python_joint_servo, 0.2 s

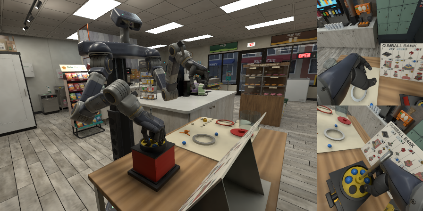R joints 54 45 -52 81 61 -81 -30, 534 -266 1053, -8 11 -99, 81 58 0, 16, tips 15 24 124, 15 64 125, 6 45 64, -10 42 58, -22 41 53. L joints -21 54 -8 89 -12 -104 60, 578 -8 1244, 20 -38 -90, -87 -49 2, 16, tips 15 -25 124, 15 -68 125, 6 -43 75, -10 -40 66, -21 -39 59. Torso joints 748. Base. Camera 895 -628 1314, -66 72 -22, 74 67 -4
right.servo_j([0.938, 0.779, -0.899, 1.415, 1.069, -1.416, -0.522])
right.gripper.move(0.016)
right.move_thumb(0.015, 0.024, 0.124)
right.move_index(0.015, 0.064, 0.125)
right.move_middle(0.006, 0.045, 0.064)
right.move_ring(-0.010, 0.042, 0.058)
right.move_little(-0.022, 0.041, 0.053)
left.servo_j([-0.375, 0.947, -0.148, 1.561, -0.213, -1.818, 1.045])
left.gripper.move(0.016)
left.move_thumb(0.015, -0.025, 0.124)
left.move_index(0.015, -0.068, 0.125)
left.move_middle(0.006, -0.043, 0.075)
left.move_ring(-0.010, -0.040, 0.066)
left.move_little(-0.021, -0.039, 0.059)
torso.move(0.748)
base.move(0.000, 0.000, 0.000)

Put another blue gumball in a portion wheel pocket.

right.servo_j([0.929, 0.810, -0.881, 1.427, 1.085, -1.445, -0.497])
right.gripper.move(0.021)
right.move_thumb(0.015, 0.023, 0.125)
right.move_index(0.014, 0.071, 0.126)
right.move_ring(-0.010, 0.041, 0.058)
right.move_little(-0.021, 0.040, 0.053)
left.servo_j([-0.374, 0.947, -0.148, 1.563, -0.213, -1.819, 1.045])
left.move_ring(-0.010, -0.040, 0.065)
